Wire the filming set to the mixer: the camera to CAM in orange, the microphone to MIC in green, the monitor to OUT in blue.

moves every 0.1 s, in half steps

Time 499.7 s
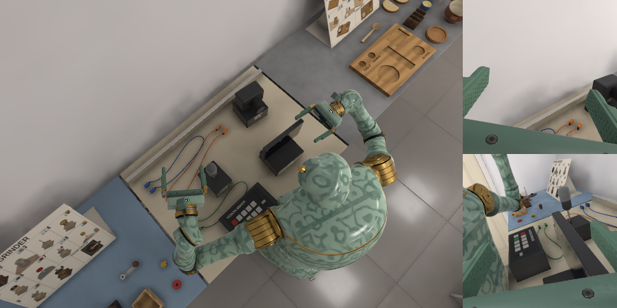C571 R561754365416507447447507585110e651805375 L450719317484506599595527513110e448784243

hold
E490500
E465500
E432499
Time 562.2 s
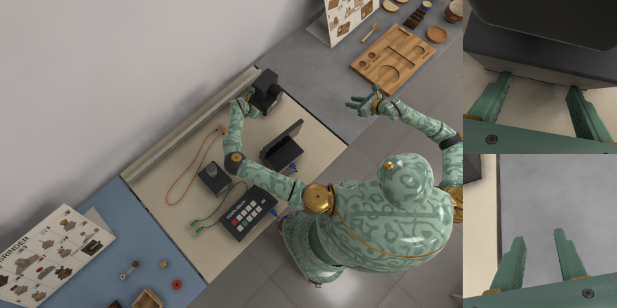C571 R624792418449565556573499568033e716778359 L517819425537583542575500434064e494756332

L537496534504498498500
L525498522
hold
hold
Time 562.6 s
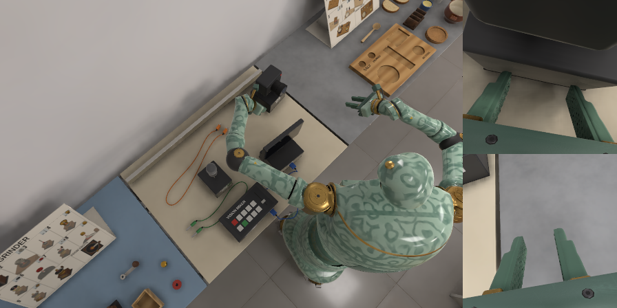C571 R624792419449565556573499568033e716778359 L522819429537583543576500434064e495756335

L507498506
L506498504
L501498497
L491494489
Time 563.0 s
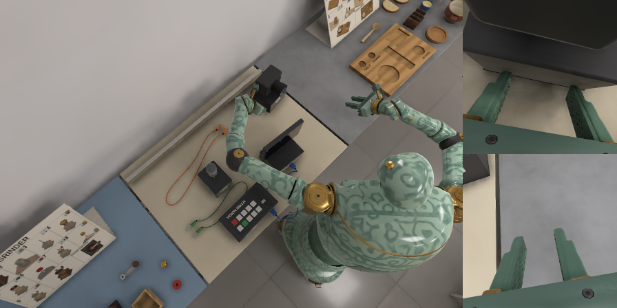C571 R624792419448565556573499568033e716778359 L522819429537582543575500434064e495756335

L479474477
L470450467
L466438463500502500500
L469442466
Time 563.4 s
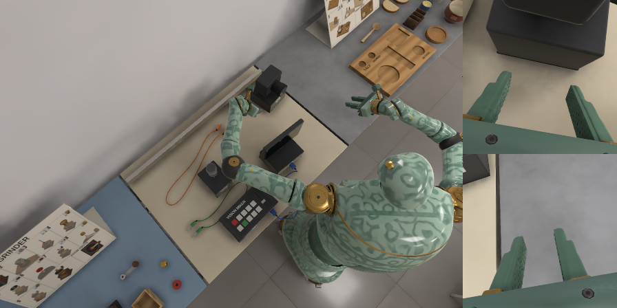C571 R624792419448565556573499568033e716778359 L515808422537582543575501434064e491753327

L482464480
hold
hold
hold
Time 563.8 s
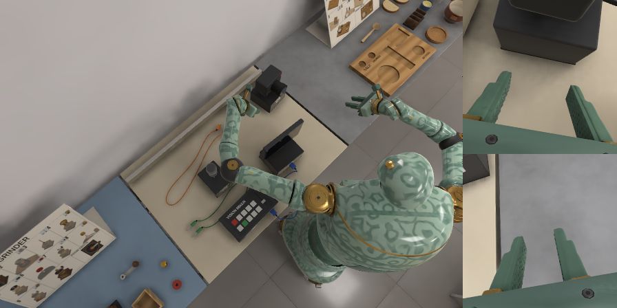C571 R624792419448565556573499568033e716778359 L514805420538582543575500434064e490753324

hold
L501494502502500499500
L502480510505500498500
L505460522512500497500
L508438533518500496500
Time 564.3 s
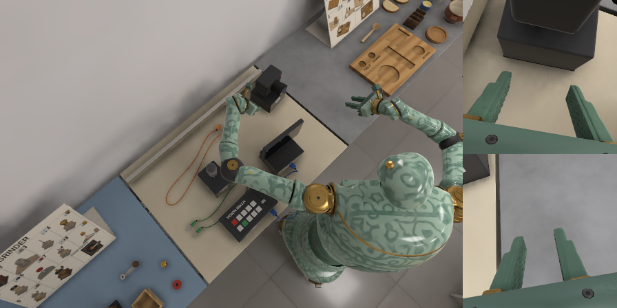C571 R624792419448565556573499568033e716778359 L514801423539579547575503434064e490752324

L510416542524500494500
L511392550532500492500
L513368553538500492500
L514344551543500489500
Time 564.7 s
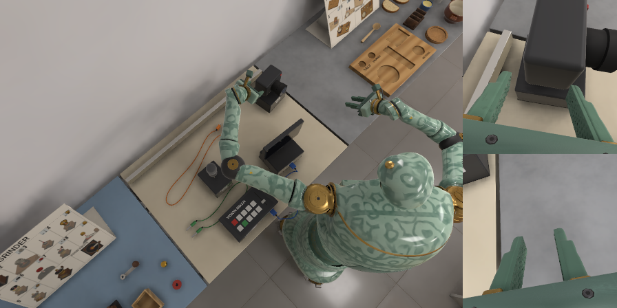C571 R624792419448565556573499568033e716778359 L516778433543565563575514435064e491750326

L512318545549500487500
L509294535554500484500
L509268520560498482500
L507246501566498481500
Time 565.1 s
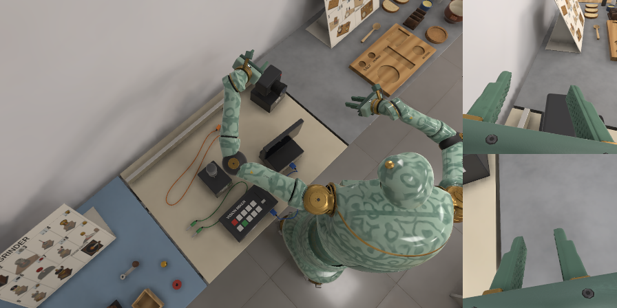C571 R624792419448565556573499568033e716778359 L519733441548530583578530444064e492745329

Re500498500 L504224479573498482500e514478520
L498206451581496481500e517476528
L491198416586492477500e521468528
L482194377591490472500e527460530
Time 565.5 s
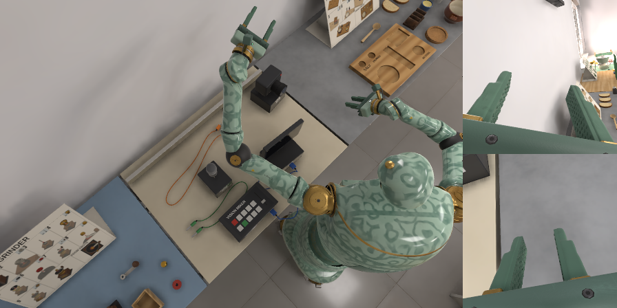C571 R624792419448565556573499568033e716778359 L519679434547481586583544465064e497738334

L468202337595488468500e534458531
L450228301597488463500e538452531
L428266276594488455500e544448530
L403312261589490445500e548444529
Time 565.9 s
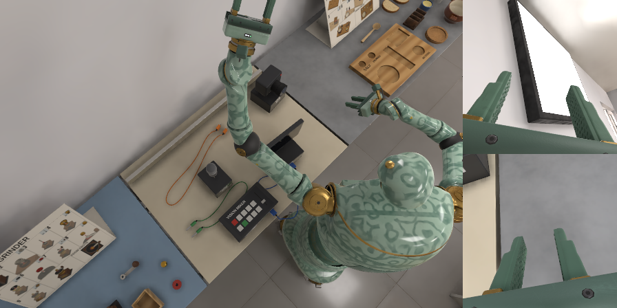C571 R624792419448565556573499568033e716778359 L508612390524415547595529505064e505726341

L382364262581494437500e553444525
L366416280573498432500e554442517
L356466312565504429500e557442514
L355506353557510426500e560444510
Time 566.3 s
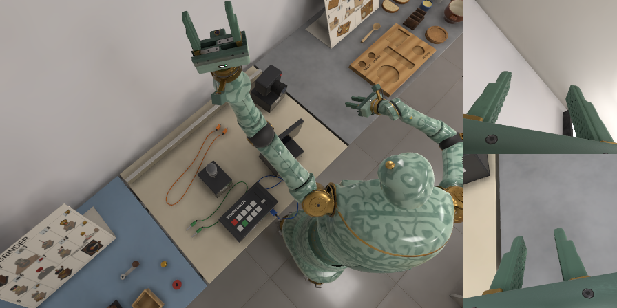C571 R624792419448565556573499568033e716778359 L480592342478403495597477508064e516714344

L360536399545518425500e562444505
L375556442533522428500e564446500
L398568487523526430500e564448495
L423570524517530435500e561452490
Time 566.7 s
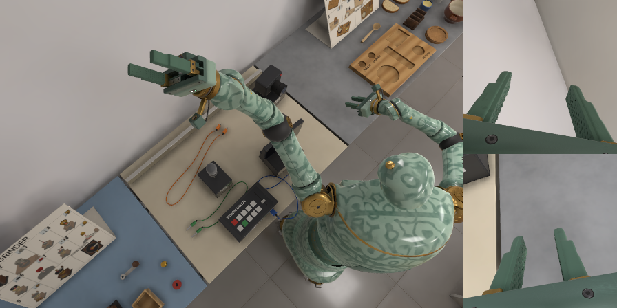C571 R624792419448565556573499568033e716778359 L453602329430431480572432483064e528702344

L449566552509532441500e560454486
L474560569501534449500e559458484
L499552580497536455500e555462482
L520542588493534459500e550466480
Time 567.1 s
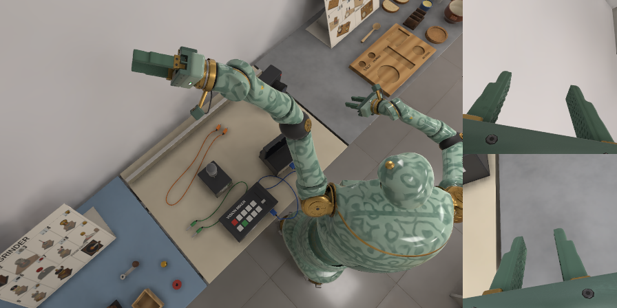C571 R624792419448565556573499568033e716778359 L446616343407463499535412467064e540694342

L535530587490532467500e546470479
L546524578489530474500e544474480
L551518569486528480500e539478480
L551512560486526484500e531482482
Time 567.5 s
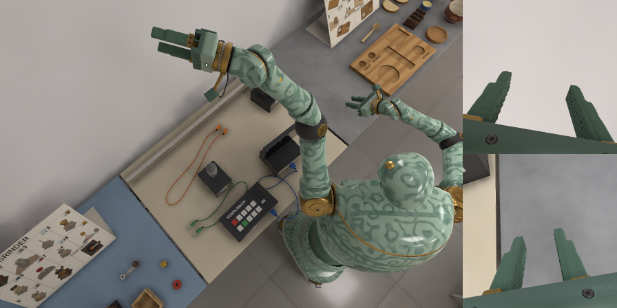C571 R624792419448565556573499568033e716778359 L455621361404483523510405470064e550688338

L548508549490522487500e526486484
L543506538491516491500e521490488
L534504526493512494500e516492491
L523502518494508496500e510494493
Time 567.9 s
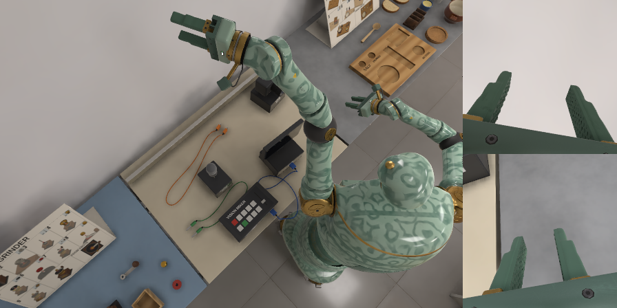C571 R624792419448565556573499568033e716778359 L465623371407491536500403476064e555686336

L512500508497504497500
hold
hold
hold
L497502499
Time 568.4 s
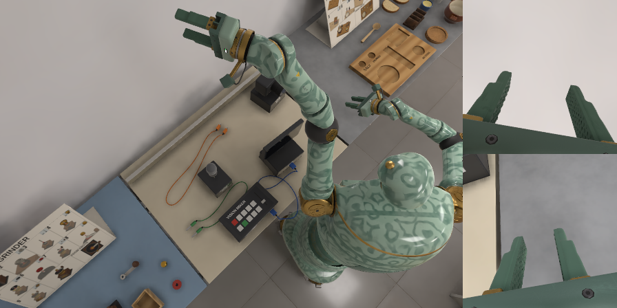C571 R624792419448565556573499568033e716778359 L466623372408493538498403478064e556686335

L488528503494500492500
L473578512483500477500
L458642523470500457500e494510511
L458702528455500439500e490512516
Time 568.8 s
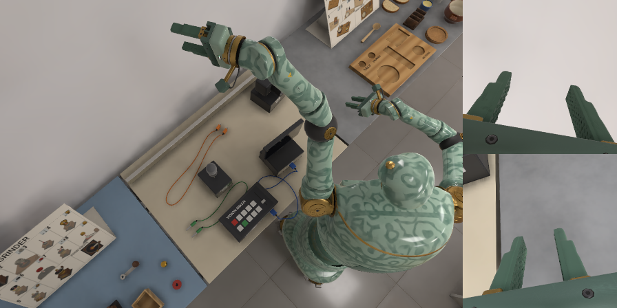C571 R624792419448565556573499568033e716778359 L462635374408508538486402486064e555687337

L477746521443502427500e491516524
L508772507433504420500e495520528
L541770488425508417500e490522526
L568740471424512418500e485522524
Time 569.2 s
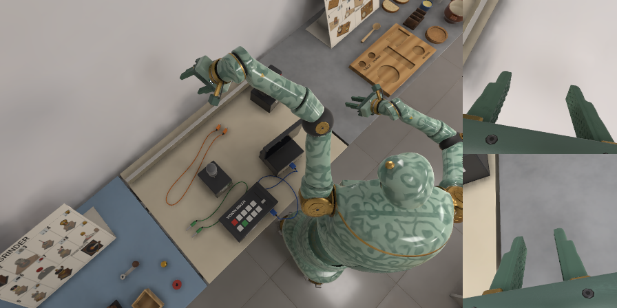C571 R624792419448565556573499568033e716778359 L461698377436575517432435533064e555692344

L581696457429512425500e485518520
L580644449439512438500e489516518
L564594456453510453500e491514513
L539548474472506471500
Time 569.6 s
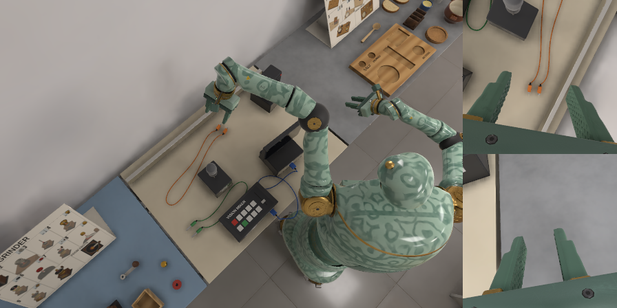C571 R624792419448565556573499568033e716778359 L477732368477595480419492558064e553695348

L516516486488502488500
hold
hold
hold
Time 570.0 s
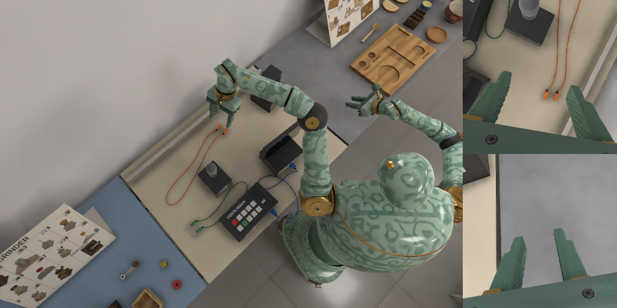C571 R624792419448565556573499568033e716778359 L480734366482595475419500559064e553696348

L460502529512496508462
L421504558520492515500
L405510567521494521500
L404514565518500525500e435538512
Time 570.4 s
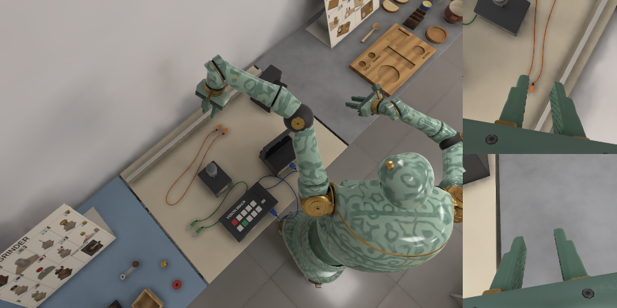C571 R624792419448565556573499568033e716778359 L466735376474595484417486555026e542701350

L410514567517508528500e441542511
L417522570514512527500e447550515
L441544573511514519500e463550519
L468566569509514509500
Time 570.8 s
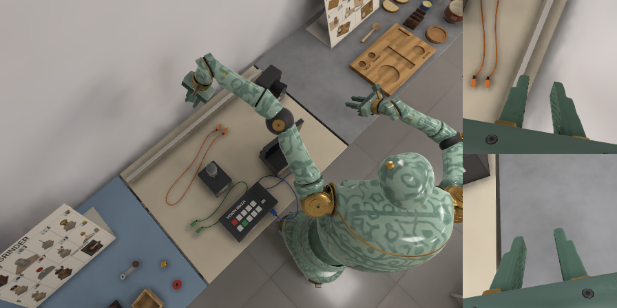C571 R624792419448565556573499568033e716778359 L449742391458590495425468558026e529711353

L496582554504512500500
L517592538498506495500
L532596527494502492500
L539598518493500490500e528530529
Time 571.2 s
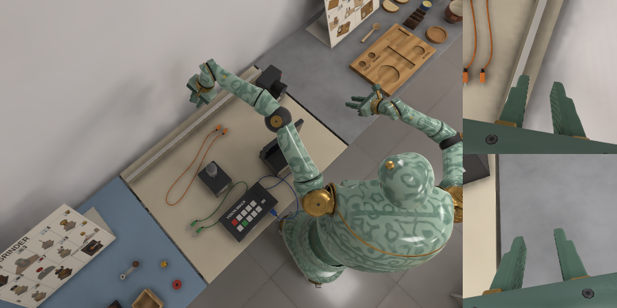C571 R624792419448565556573499568033e716778359 L452762400460592496427472562026e531721360

L544596511491500489500e529530526
L548594505491498489500e528534529
L553592500490496487500e529532524
L556592499490496487500e529530520
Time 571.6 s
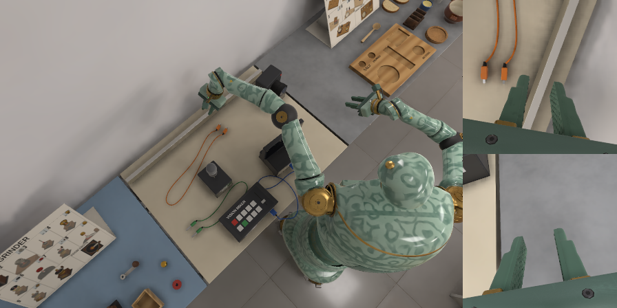C571 R624792419448565556573499568033e716778359 L462784402469594488424483563026e538728366

L558590493490494487500
L561586490488492488500
L564584486488492488500
L561576485490492487500
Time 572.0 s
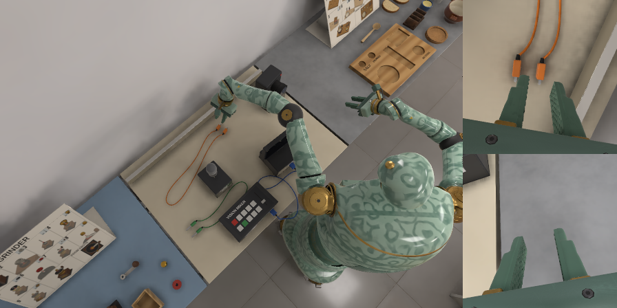C571 R624792419448565556573499568033e716778359 L474801401477595480421494560026e545736370

L539546489494496492500
hold
L501498497499500498500
hold
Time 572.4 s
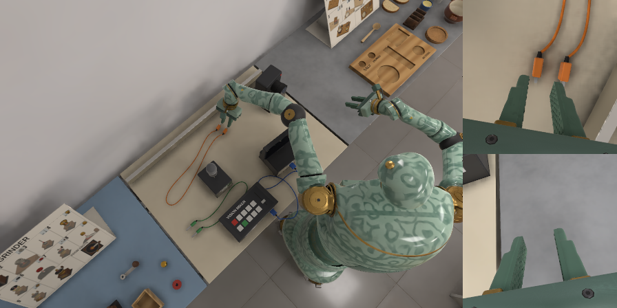C571 R624792419448565556573499568033e716778359 L481810399482595475419500558026e547738372

hold
hold
Le505508502
Le512526508
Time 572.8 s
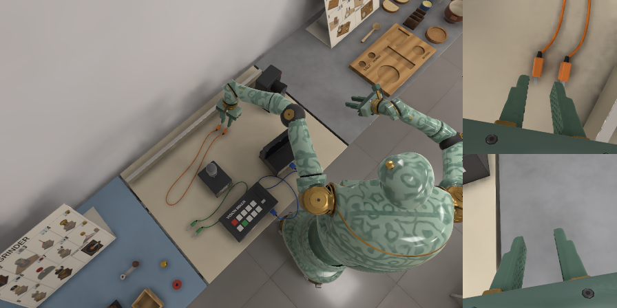C571 R624792419448565556573499568033e716778359 L480810399482595475419500558026e547739372

Le517536508
Le514538507
Le511538506
L500500500e508530503
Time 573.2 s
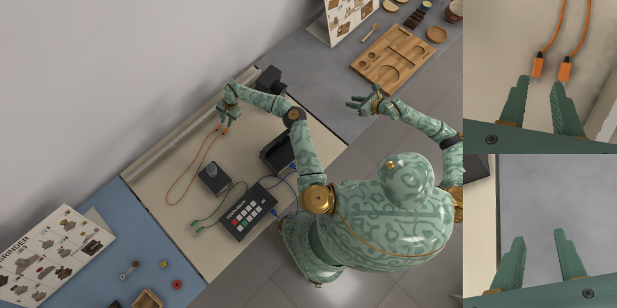C571 R624792419448565556573499568033e716778359 L481810399482595475419500558026e550747373

Le503516501
hold
hold
hold
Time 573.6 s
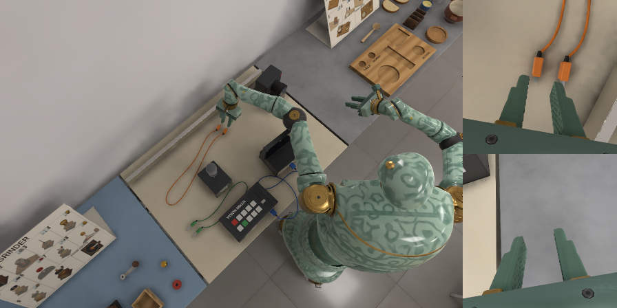C571 R624792419448565556573499568033e716778359 L481810399483595475419500558026e550749374

L500502500501498502500
L504518498502494504500
L505536496504490505500
L499542494503492503500
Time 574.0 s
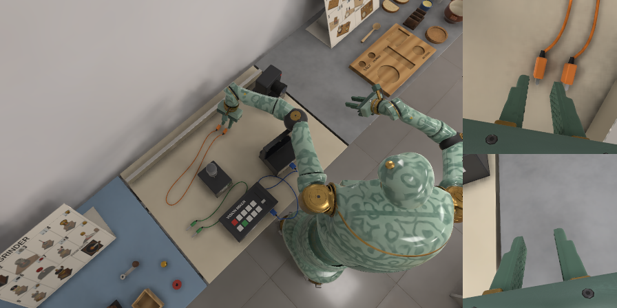C571 R624792419448565556573499568033e716778359 L481815399481595476416497554026e552752374

L494538492
L501498497500500500500
hold
L500502496500500500500
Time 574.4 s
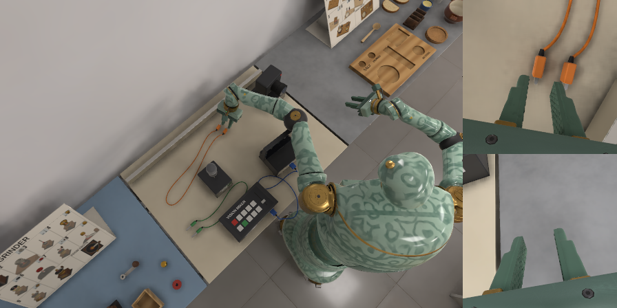C571 R624792419448565556573499568033e716778359 L481815399481595477416496554026e552752374

hold
hold
L499498498500500500500
Le497492499
L500500496e497484499
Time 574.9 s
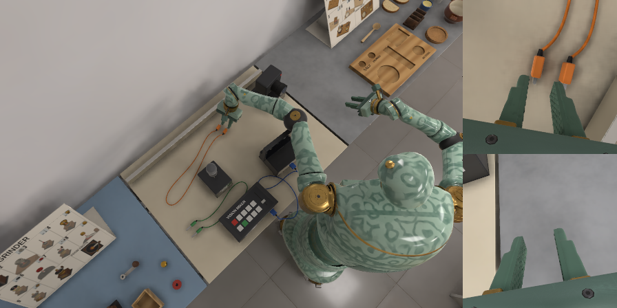C571 R624792419448565556573499568033e716778359 L480815399481595477416496554026e551752374

Le497480499
hold
hold
hold
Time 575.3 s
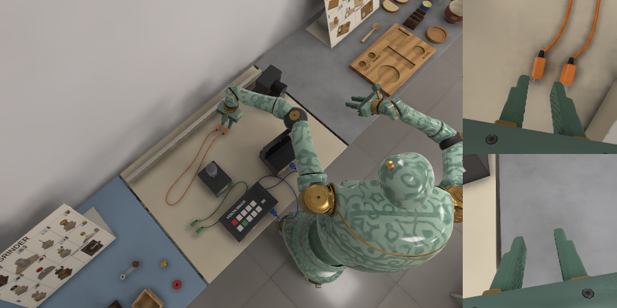C571 R624792419448565556573499568033e716778359 L481815399481595477416496554026e551749374

hold
hold
Le493484499
Le489468496
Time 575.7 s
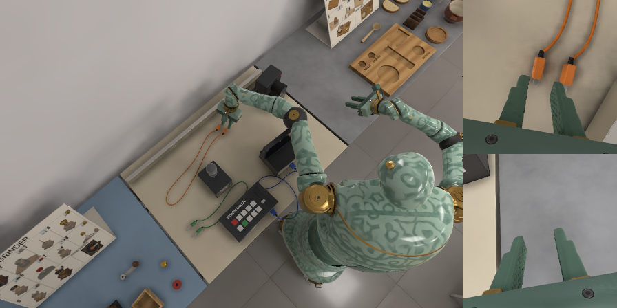C571 R624792419448565556573499568033e716778359 L480815399481595477416496554026e551748374

Le484460494
Le481458491
Le478462490
L501500497e479462488
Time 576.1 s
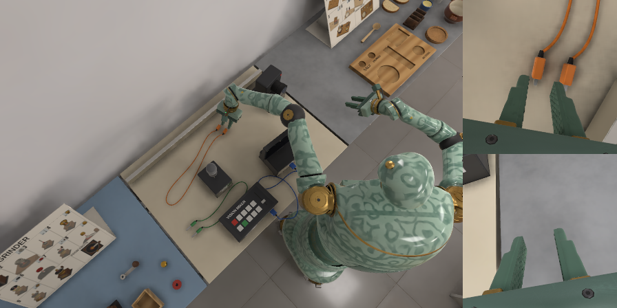C571 R624792419448565556573499568033e716778359 L480815399481595477416496554026e547739372

Le473466488
hold
Le489490496
hold
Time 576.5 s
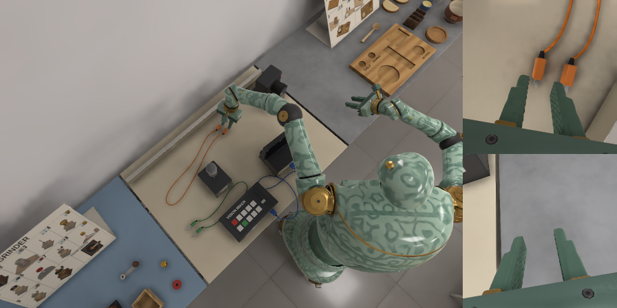C571 R624792419448565556573499568033e716778359 L481815399481595477416496554026e543734370

L500498500
hold
hold
L504500498498500501500
L505502498e511510506
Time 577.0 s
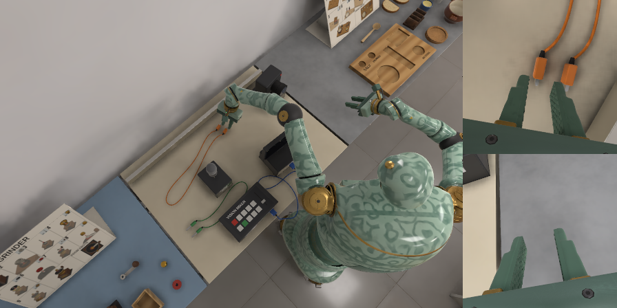C571 R624792419448565556573499568033e716778359 L481815399480595477416496554026e543734370

L500516496498500501500e510524508
L494530492e502526505
L493532490
L494524492
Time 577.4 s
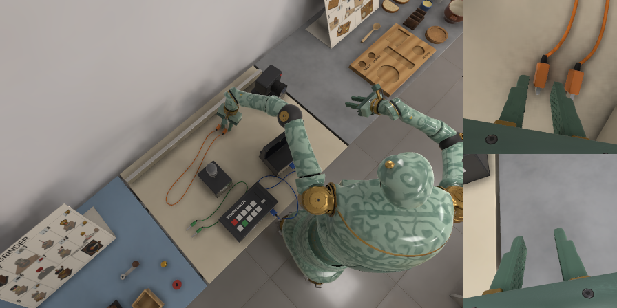C571 R624792419448565556573499568033e716778359 L480820398480595476416496554026e544739371

L498514495
L498508496
hold
hold
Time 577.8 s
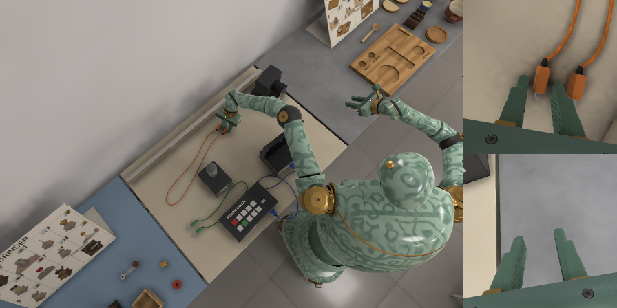C571 R624792419448565556573499568033e716778359 L480823397480595476416496554026e544740371

L500498500500500500474
hold
hold
hold
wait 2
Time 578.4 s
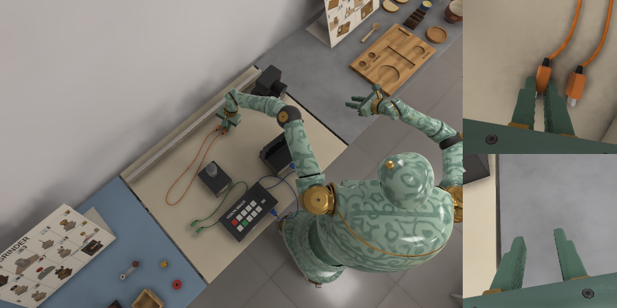C571 R624792419448565556573499568033e716778359 L480822397480595476416496554011e543740371

R466480493492500512505 L504454500
R433460487484502523500 L512414501502498499500
R420452483481502526497 L534418502503488492500e514440487
R420452483481502526500 L558446502502476486500e509450487
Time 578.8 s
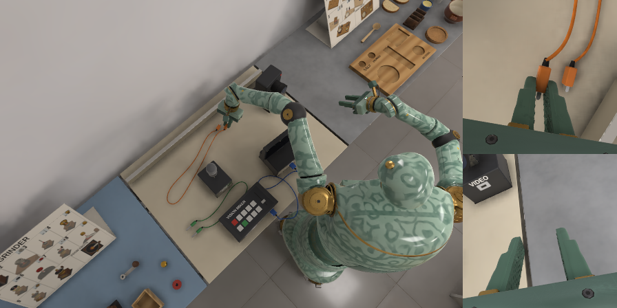C571 R612785416440563550572516567036e707778362 L483809398483596477414497551011e546731370

R422454483481502526500 L572462505503470481500e511462491
R424452482481502526500 L577468505504470479500e520474495
R427448478480502524500 L579466504505470478500
R428448477478502525500 L579468504505468476500e516474493
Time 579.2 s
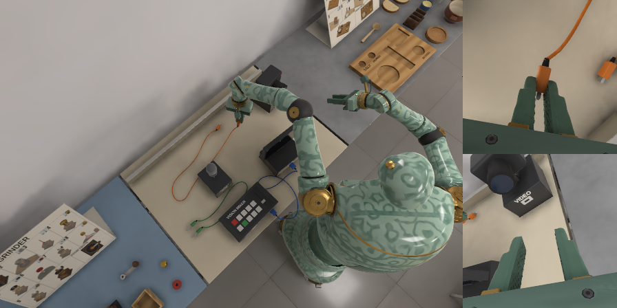C571 R595775412430558541568539562035e694777365 L499802399502598478405508531011e551724368

R429446475478502523500 L578466509505470476500e520474491
R431446474478502523500 L577466509505470476500e516468486
R433442473478502523500 L576464508505470476500e515472489
R438446473479500521500 L574464508502470475500e517476488
